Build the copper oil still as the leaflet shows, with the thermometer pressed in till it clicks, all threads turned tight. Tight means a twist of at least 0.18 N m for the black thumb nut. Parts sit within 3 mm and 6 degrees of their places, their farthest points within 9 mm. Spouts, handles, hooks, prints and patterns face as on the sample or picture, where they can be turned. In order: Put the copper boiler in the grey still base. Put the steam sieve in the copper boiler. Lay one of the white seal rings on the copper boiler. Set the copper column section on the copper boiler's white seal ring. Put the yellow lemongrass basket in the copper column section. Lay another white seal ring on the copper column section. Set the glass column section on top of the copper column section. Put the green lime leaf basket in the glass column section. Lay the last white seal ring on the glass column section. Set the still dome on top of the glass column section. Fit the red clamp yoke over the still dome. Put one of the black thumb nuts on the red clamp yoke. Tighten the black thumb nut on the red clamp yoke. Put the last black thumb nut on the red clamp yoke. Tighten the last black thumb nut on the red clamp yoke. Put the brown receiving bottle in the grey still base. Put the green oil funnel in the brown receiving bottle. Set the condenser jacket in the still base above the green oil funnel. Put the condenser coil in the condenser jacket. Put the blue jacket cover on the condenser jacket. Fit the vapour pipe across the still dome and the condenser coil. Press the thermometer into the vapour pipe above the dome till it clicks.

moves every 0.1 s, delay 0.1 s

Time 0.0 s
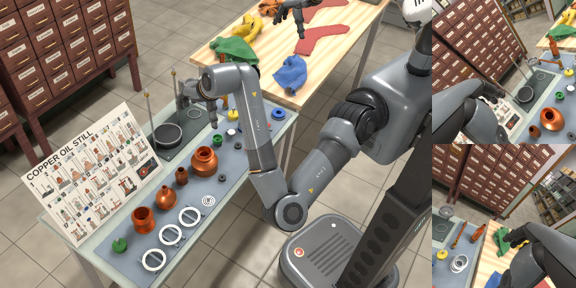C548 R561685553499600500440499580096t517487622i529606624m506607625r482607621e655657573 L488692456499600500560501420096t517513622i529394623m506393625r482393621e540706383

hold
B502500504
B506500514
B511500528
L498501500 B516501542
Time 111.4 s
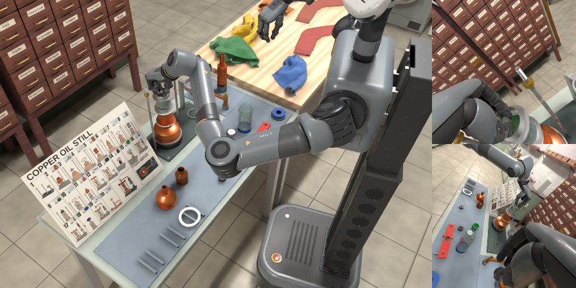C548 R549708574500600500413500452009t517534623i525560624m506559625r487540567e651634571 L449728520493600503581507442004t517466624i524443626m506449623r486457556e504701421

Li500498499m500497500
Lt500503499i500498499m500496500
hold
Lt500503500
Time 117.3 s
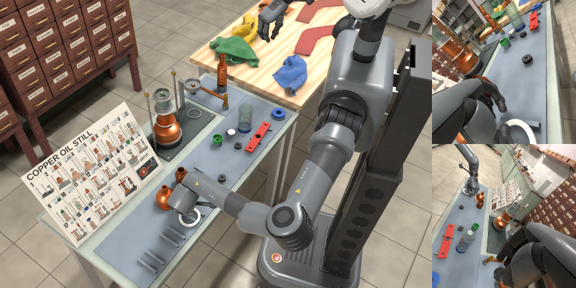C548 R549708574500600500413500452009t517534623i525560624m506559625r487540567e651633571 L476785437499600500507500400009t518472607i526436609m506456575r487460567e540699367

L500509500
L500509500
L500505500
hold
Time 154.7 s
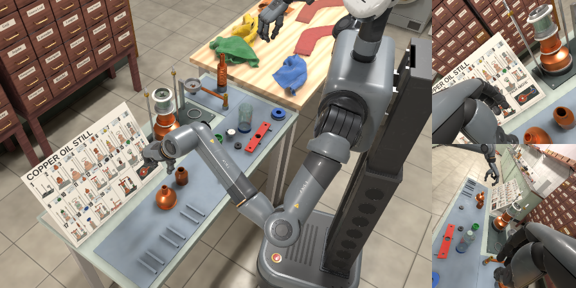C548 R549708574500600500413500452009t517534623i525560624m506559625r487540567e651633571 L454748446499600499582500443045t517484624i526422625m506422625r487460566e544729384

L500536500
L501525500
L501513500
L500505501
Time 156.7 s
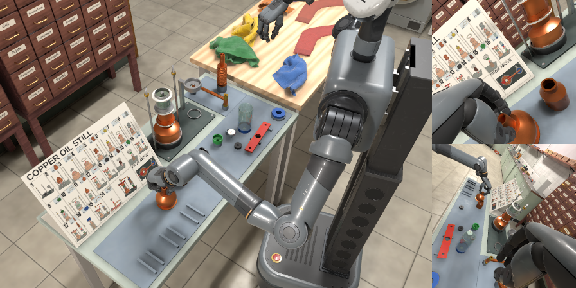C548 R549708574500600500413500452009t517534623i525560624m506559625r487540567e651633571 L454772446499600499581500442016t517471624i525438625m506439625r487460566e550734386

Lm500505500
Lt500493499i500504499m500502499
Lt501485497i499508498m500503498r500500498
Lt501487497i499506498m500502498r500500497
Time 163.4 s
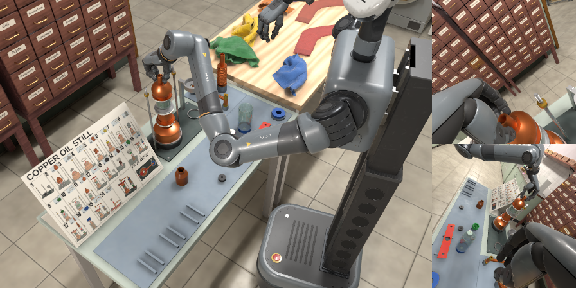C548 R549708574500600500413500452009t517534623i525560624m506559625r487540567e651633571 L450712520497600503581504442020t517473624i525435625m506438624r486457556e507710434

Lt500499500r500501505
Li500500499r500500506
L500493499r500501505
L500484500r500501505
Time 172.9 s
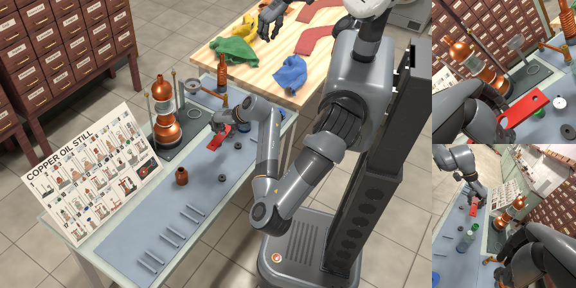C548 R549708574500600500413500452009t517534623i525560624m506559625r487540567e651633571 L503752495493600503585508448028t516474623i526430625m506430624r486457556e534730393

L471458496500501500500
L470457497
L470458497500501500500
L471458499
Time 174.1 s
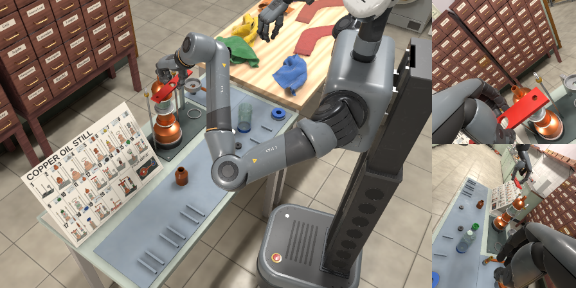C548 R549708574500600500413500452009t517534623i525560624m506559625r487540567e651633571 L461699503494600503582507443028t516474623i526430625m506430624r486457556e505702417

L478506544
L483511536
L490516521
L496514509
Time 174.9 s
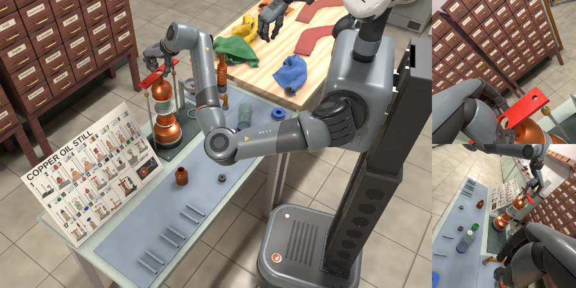C548 R549708574500600500413500452009t517534623i525560624m506559625r487540567e651633571 L451705521493600503582508443028t516474623i526430625m506430624r486457556e504700430

hold
hold
L500502500498501500500
L500505501495501500500
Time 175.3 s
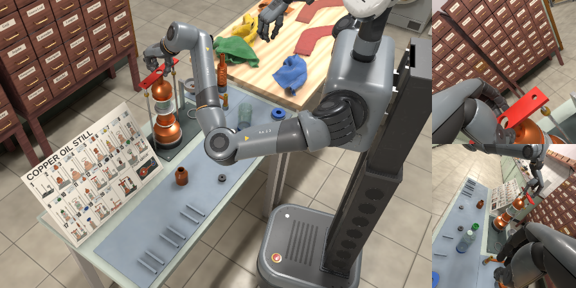C548 R549708574500600500413500452009t517534623i525560624m506559625r487540567e651633571 L451705521493600503582508443027t517474623i526430625m506430624r486457556e504700430

L500507501496500500500
L500507501
L500507500
L500506499
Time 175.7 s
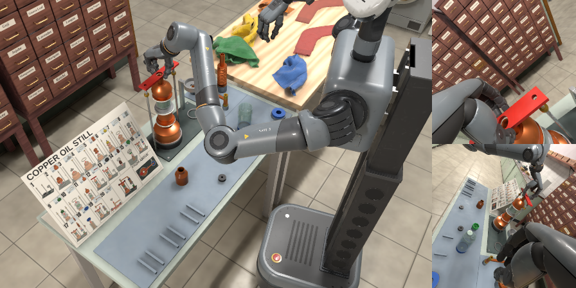C548 R549708574500600500413500452009t517534623i525560624m506559625r487540567e651633571 L451708521493600499581505442027t517474623i526430625m506430624r486457556e504700431

hold
hold
hold
hold
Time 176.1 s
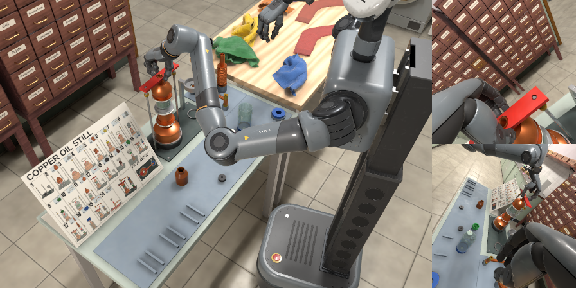C548 R549708574500600500413500452009t517534623i525560624m506559625r487540567e651633571 L451710521493600499581505442027t517474623i526430625m506430624r486457556e504701431

L501505499500500501500
L501511499
L500512500e501503496
L500510500
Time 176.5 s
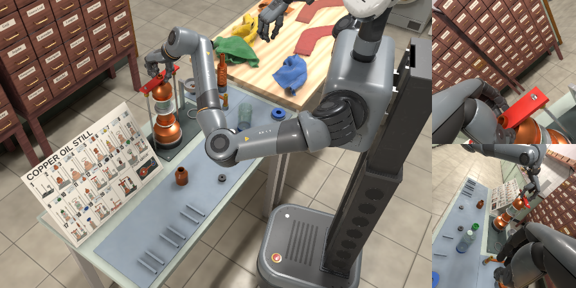C548 R549708574500600500413500452009t517534623i525560624m506559625r487540567e651633571 L451713521492600499581506442027t517474623i526430625m506430624r486457556e504703429

L500506500
hold
hold
hold
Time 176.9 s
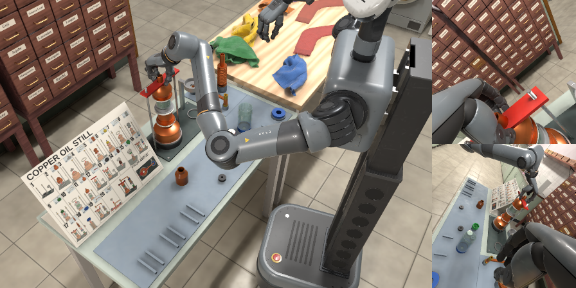C548 R549708574500600500413500452009t517534623i525560624m506559625r487540567e651633571 L451715521492600499581506442028t517474623i526430625m506430625r486457556e505703429

L500500500t501491498i500505499m500504499
Lt499500500i500501500m500501500
Lt500501500i500499500m500499500
Lt500501500i500498500m500498500
Lt500501500i500497500m500497500
Lt500502500i500497500m500497500
Lt500503500i500497500
hold
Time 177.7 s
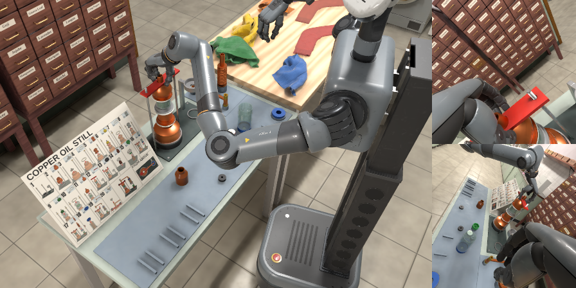C548 R549708574500600500413500452009t517534623i525560624m506559625r487540567e651633571 L451715521492600499581506442035t517477623i526426625m506426625r486457556e505703429

Lt500503500r500502504
Li500501500r500503506
L500497500r500502507
L500491500r500501506
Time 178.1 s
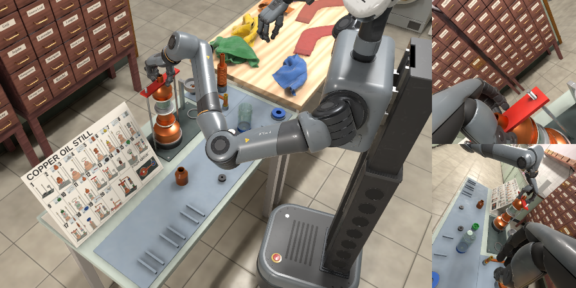C548 R549708574500600500413500452009t517534623i525560624m506559625r487540567e651633571 L451715521492600499581506442038t516480623i526425625m506425625r487459561e505703429

L501487500r500500504
L501488500r500500503
L500492500
hold
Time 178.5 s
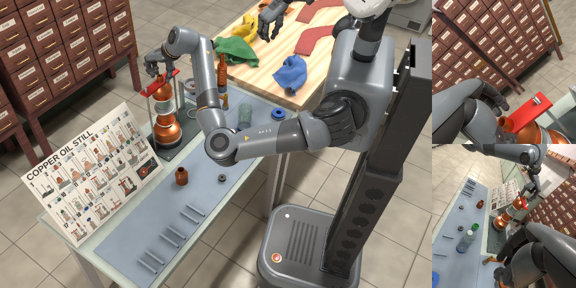C548 R549708574500600500413500452009t517534623i525560624m506559625r487540567e651633571 L451710521492600499581506442038t516480623i526426625m506425625r487460566e504701430

hold
hold
L502487499t500506501i501494500m500495500
L506475496t500509501i501492500m500492500
L518475487t500508500
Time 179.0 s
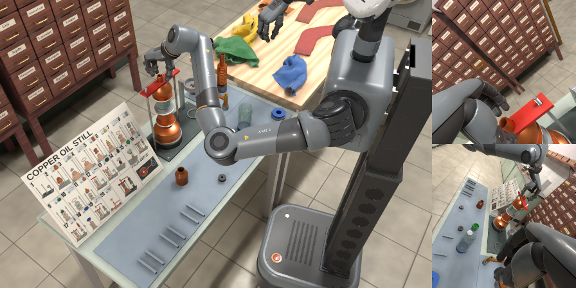C548 R549708574500600500413500452009t517534623i525560624m506559625r487540567e651633571 L451706521492600499581506442043t516483624i526423625m506423625r487460566e503699430

L529485477500500499500
L530504471
L526522470500500498500
L520534471e514522465
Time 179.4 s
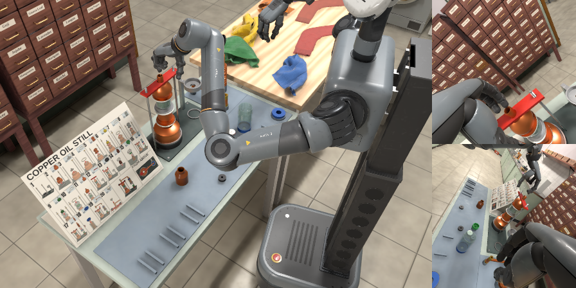C548 R549708574500600500413500452009t517534623i525560624m506559625r487540567e651633571 L463704511492600499581506442055t516489623i527418625m506418625r487460566e506704419

L516540474
L514543475
L513543476500500498500
L515542477
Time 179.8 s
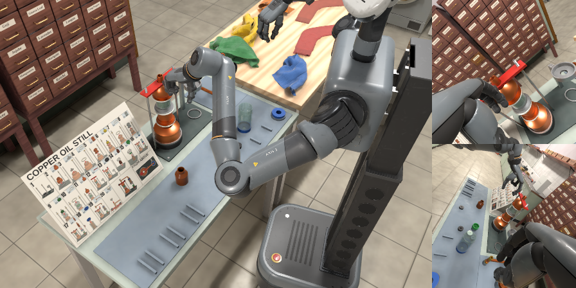C548 R549708574500600500413500452009t517534623i525560624m506559625r487540567e651633571 L470721500494600499581505442055t516489623i527418625m506417625r487460566e515714404

L516541477
L518540477500500499500
L520539478500500498500
L522538478
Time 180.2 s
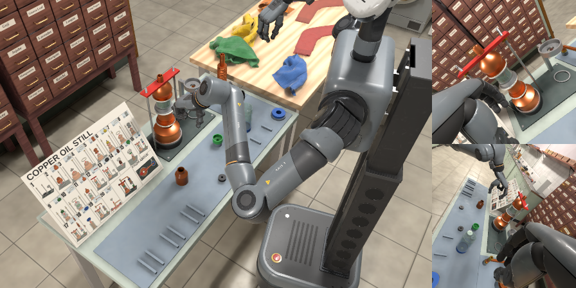C548 R549708574500600500413500452009t517534623i525560624m506559625r487540567e651633571 L478739490496600500581503442055t516489623i527418625m506417625r487460566e527721391

L524537477
L526535477500500499500e529501474
L528535478500500498500
L528534479
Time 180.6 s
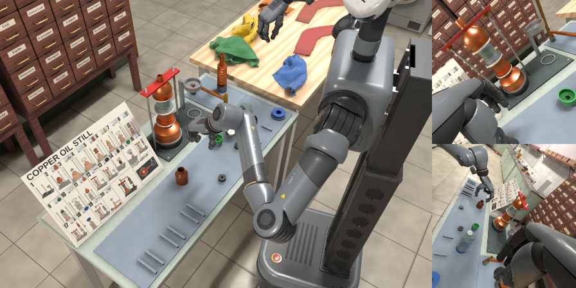C548 R549708574500600500413500452009t517534623i525560624m506559625r487540567e651633571 L489756480497600500581502442055t516489623i527418625m506417625r487460566e541722379

L528535479
L525536482500500499500
L521536485
L512531491
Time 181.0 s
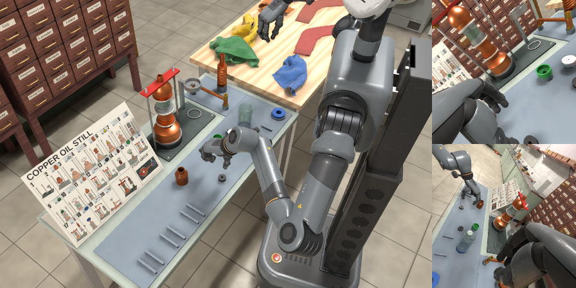C548 R549708574500600500413500452009t517534623i525560624m506559625r487540567e651633571 L501772471498600500581501442055t516489623i527418625m506417625r487460566e555723372

L504524497
L500515499
L499505500
hold
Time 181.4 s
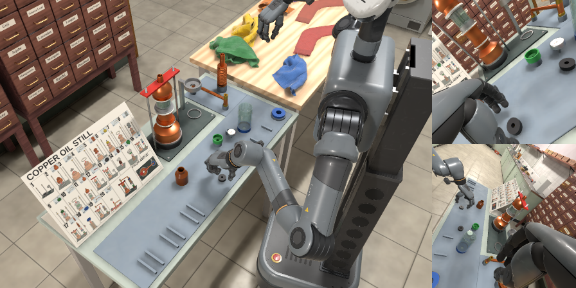C548 R549708574500600500413500452009t517534623i525560624m506559625r487540567e651633571 L502781470499600500581501442055t516489623i527418625m506417625r487460566e558724372

hold
L500507500t500496500i500503500m500503500
L500514500t500494500i500505500m500505500
L501516500m500505500
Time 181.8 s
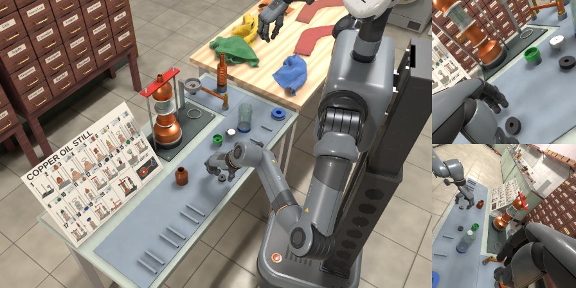C548 R549708574500600500413500452009t517534623i525560624m506559625r487540567e651633571 L503784470499600500581501442050t516487623i527420625m506420625r487460566e558726373

L501513500t500495500i500505500m500505500
L500507500t500496500i499505500m500506500
L500502500t500496500i499506500m500506500
Lt500496500i499506500m500506500
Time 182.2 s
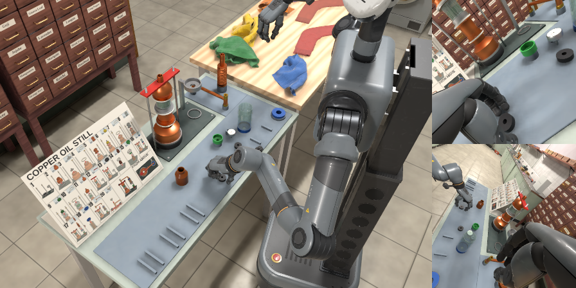C548 R549708574500600500413500452009t517534623i525560624m506559625r487540567e651633571 L503787470499600500581501441038t516481624i526426625m506427625r487460566e559727374

Lt500496500i499506500m500506500
Lt500496500i499506500m500506500
Lt500496500i499507500m500506500
Lt500496500i499507500m500506500
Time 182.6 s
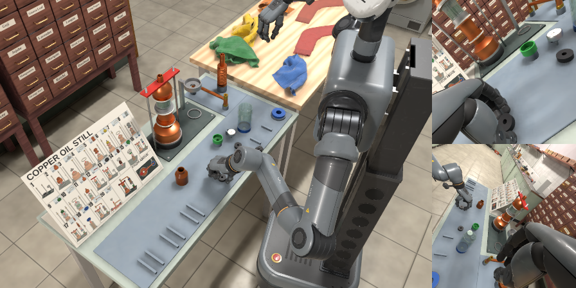C548 R549708574500600500413500452009t517534623i525560624m506559625r487540567e651633571 L503787470499600500581501442027t516477624i525433625m506434625r487460566e559727374

Lt500495500i499507500m500506500
Lt501500500i500503499m500506499
Lt501496499i500504499m500502499
Lt501490498i500505498m500503498r500500498
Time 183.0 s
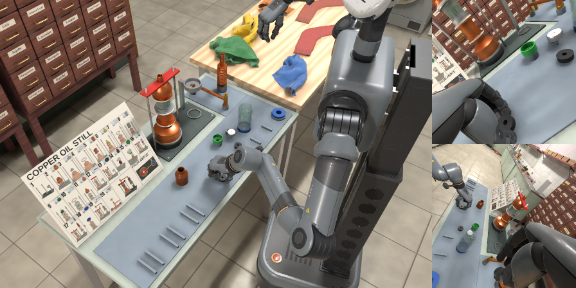C548 R549708574500600500413500452009t517534623i525560624m506559625r487540567e651633571 L503787470499600500581501442023t517477624i525437625m506438625r487460566e559727374

Lt501485497i499507498m500504498r500500497
Lt501485497i499508498m500505498
Lt501485497i499509498m500506498r500500497
Lr500500497
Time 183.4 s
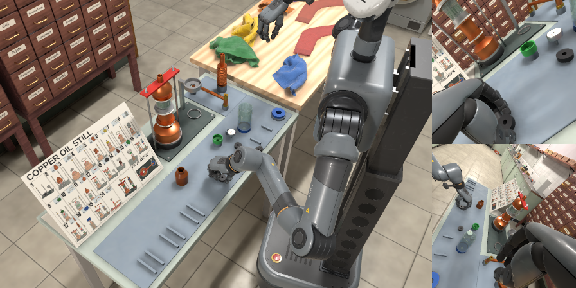C548 R549708574500600500413500452009t517534623i525560624m506559625r487540567e651633571 L503787470499600500581501442021t516475624i525437625m506438625r487460564e559727374

hold
Lr500500497
L500499500
L499488500
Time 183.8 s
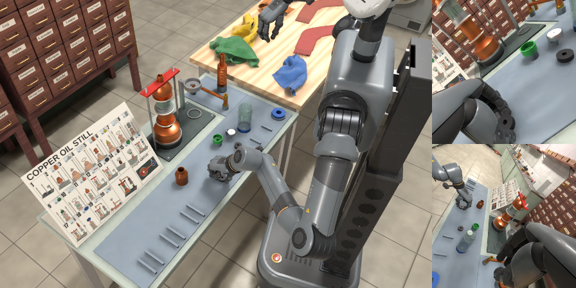C548 R549708574500600500413500452009t517534623i525560624m506559625r487540567e651633571 L503787470499600500581501442021t516475624i525437625m506438625r487459560e559727374

L496474501t503486496r500499498e489490496
L488464506e480489499
L479459510e473491505
L473459513t502486497i499509497r500499498
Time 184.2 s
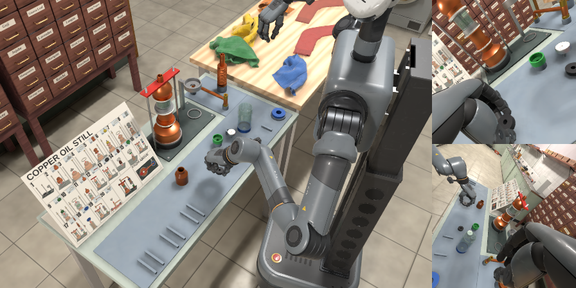C548 R549708574500600500413500452009t517534623i525560624m506559625r487540567e651633571 L498772472499600500581501442021t517475623i525437626m506438625r487459558e552723374

L470461514
L470461514
L472461513
L473459513501500500500
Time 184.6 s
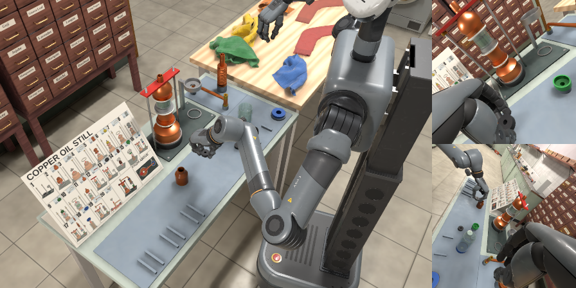C548 R549708574500600500413500452009t517534623i525560624m506559625r487540567e651633571 L485755478499600500581501442021t516476623i525437625m506438625r486458556e538720380

L474459513
L475458513
L475458513
L476458513
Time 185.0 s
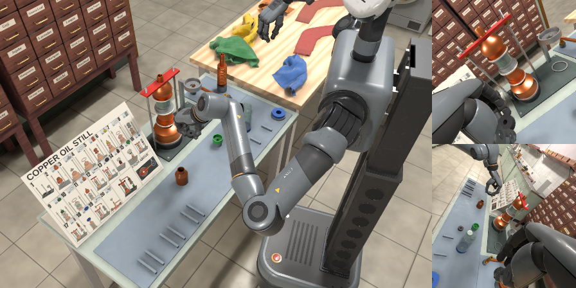C548 R549708574500600500413500452009t517534623i525560624m506559625r487540567e651633571 L473736484499600500581501442021t516476623i525437625m506438625r486458556e525715388

L477457512
L476457512e475480521
L476458514501500500500e476478522
L475459515
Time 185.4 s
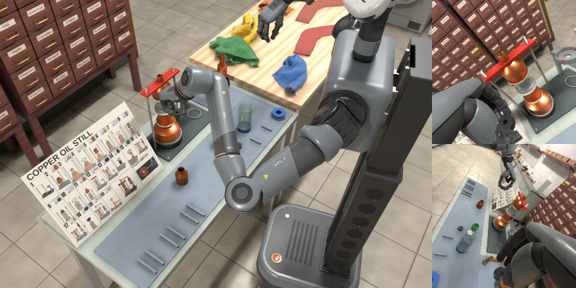C548 R549708574500600500413500452009t517534623i525560624m506559625r487540567e651633571 L463717489499600501581501442021t516476623i525437625m506438625r486458556e514707398

L473461516
L470464519
L468470523
L467483526
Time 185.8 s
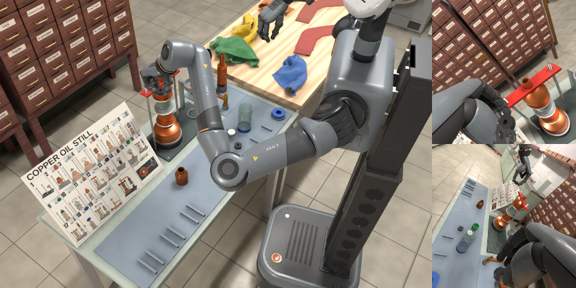C548 R549708574500600500413500452009t517534623i525560624m506559625r487540567e651633571 L450702498500600501581501442021t516476623i525437625m506438625r486458556e505697411

L467496527
L477508519
L489515508
L496512502
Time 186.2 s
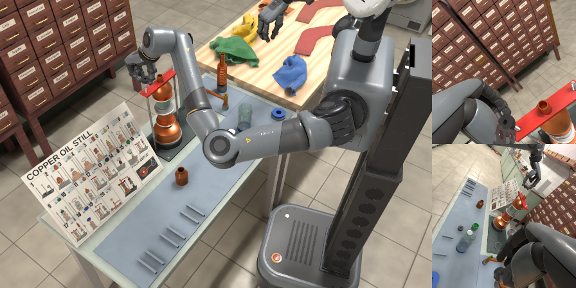C548 R549708574500600500413500452009t517534623i525560624m506559625r487540567e651633571 L439703506500600501581501442021t516476623i525437625m506438625r486458556e502695422

L499505499
hold
hold
hold
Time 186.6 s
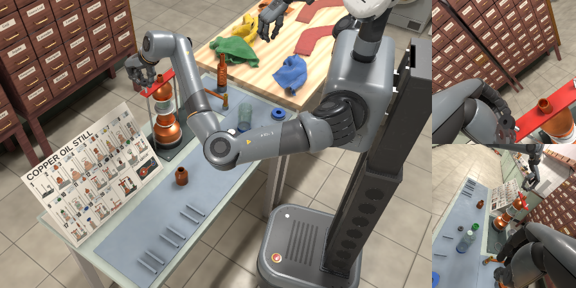C548 R549708574500600500413500452009t517534623i525560624m506559625r487540567e651633571 L439704506499600501581501442021t516476623i525437625m506438625r486458556e503695421

L500502500
L500504499
L500505500501500499500
L500506500
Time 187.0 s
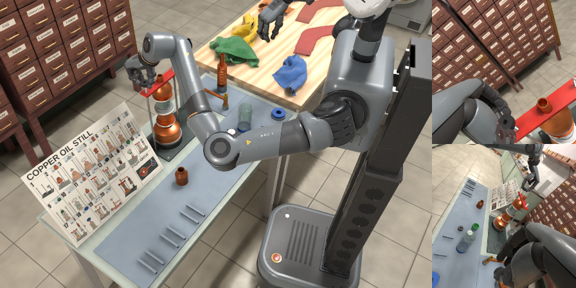C548 R549708574500600500413500452009t517534623i525560624m506559625r487540567e651633571 L439706506500600502581501442021t516476623i525437625m506438625r486458556e503696421

L500506500
L500505500
L500505500
L500506500
